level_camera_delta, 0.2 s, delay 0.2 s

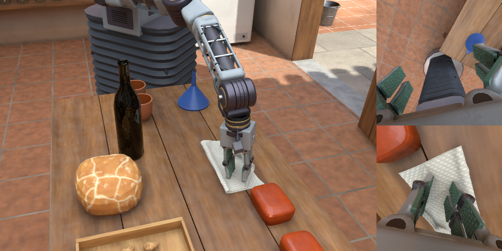R 145 680 786, 9 99 -5, -92 10 39, 32. L 196 324 1313, 0 100 0, -48 0 -88, 112. Camera 703, 1 56 83, 100 -1 0

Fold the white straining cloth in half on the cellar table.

R507501497500500500480 L500500500500500500500
